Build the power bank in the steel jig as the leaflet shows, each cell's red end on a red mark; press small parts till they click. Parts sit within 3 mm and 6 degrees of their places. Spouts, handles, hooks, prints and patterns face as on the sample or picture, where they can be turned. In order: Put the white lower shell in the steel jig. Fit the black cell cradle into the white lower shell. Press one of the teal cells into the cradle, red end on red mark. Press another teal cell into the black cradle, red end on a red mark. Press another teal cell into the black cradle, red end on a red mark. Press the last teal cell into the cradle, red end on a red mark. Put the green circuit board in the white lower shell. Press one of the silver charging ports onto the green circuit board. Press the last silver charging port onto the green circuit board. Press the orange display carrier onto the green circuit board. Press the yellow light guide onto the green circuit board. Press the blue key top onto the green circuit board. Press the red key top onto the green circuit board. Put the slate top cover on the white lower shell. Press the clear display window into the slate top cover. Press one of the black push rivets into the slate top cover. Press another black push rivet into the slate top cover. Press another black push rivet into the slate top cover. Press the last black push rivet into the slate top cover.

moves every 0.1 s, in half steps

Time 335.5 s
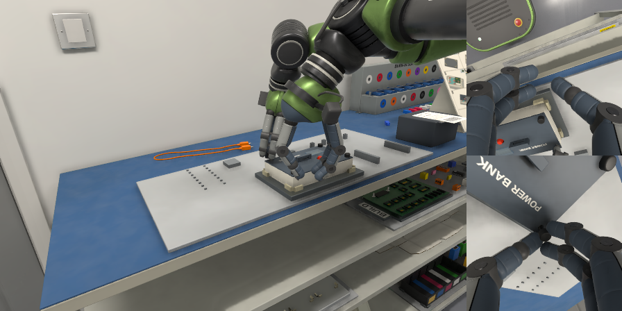C520 R514557406473594477481472406000t500490645i512511647m488502644e611494389 L526549362500600500400500498014t500516645i512485647m488485646e569486280

hold
hold
R503500500t500503499i500491497
R503498500t500501500i500497499
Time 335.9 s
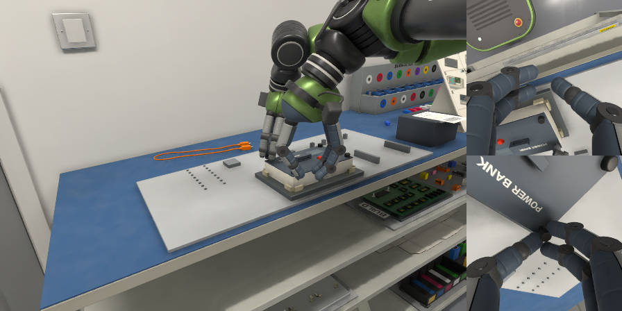C520 R514557406473594477481472406000t500490645i512512647m488502644e611494389 L526549362500600500400500498014t500516645i512485647m488485646e569486280

Rt500499500i500501500m500501500
R503496500t500498500i500502500m500503500
R503492500t500496500i500503499m500504500
R502484501
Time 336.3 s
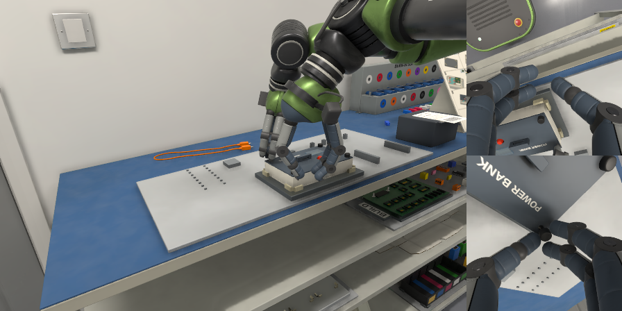C520 R514556406473594477481472406004t500488645i512514647m488504644e611494389 L526549362500600500400500498014t500516645i512485647m488485646e569486280

R500482507i500502500
R497484515501500498500i500501500m500506501
R494490523i500499500m500507502
R494496523t500499501i500499500m500507502
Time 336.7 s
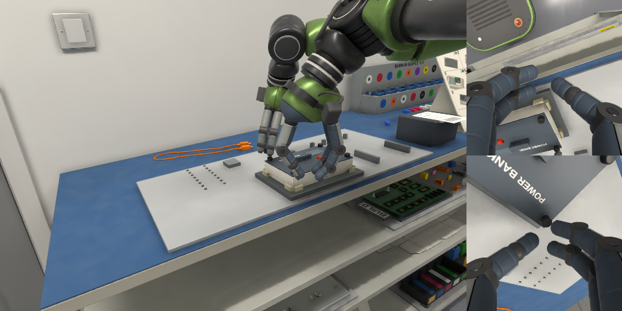C520 R513554408474594478481472406010t500486645i512515647m488511645e610493390 L526549362500600500400500498014t500516645i512485647m488485646e569486280

R496502517
R500510510
R503514502
R504518501
